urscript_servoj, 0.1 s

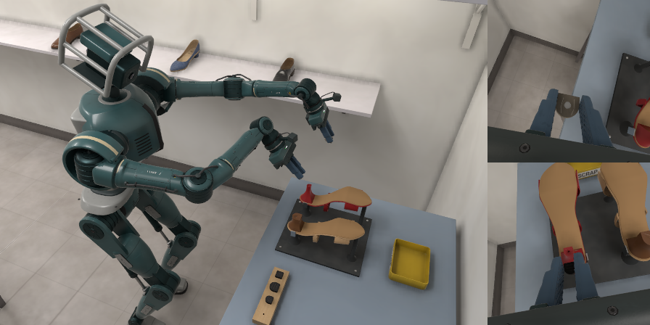R joints 81 0 -76 68 -145 87 74, 636 30 182, 67 -12 -73, -18 -98 0, 15. L joints 84 22 -62 49 -121 76 17, 726 227 209, 51 -4 -86, -9 -100 0, 29. Torso joints 387. Base. Camera 660 -986 1046, -16 76 -63, 98 20 -1
servoj([1.4166, -0.0045, -1.3330, 1.1815, -2.5323, 1.5233, 1.2910]) # right
rq_move(221) # right
servoj([1.4699, 0.3871, -1.0797, 0.8531, -2.1095, 1.3248, 0.2941]) # left
rq_move(188) # left
set_torso([0.387])
set_base([0.000, 0.000, 0.0000])

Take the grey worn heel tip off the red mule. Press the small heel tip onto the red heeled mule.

servoj([1.4203, -0.0208, -1.3317, 1.1054, -2.5293, 1.4753, 1.2559]) # right
rq_move(254) # right
rq_move(253) # left
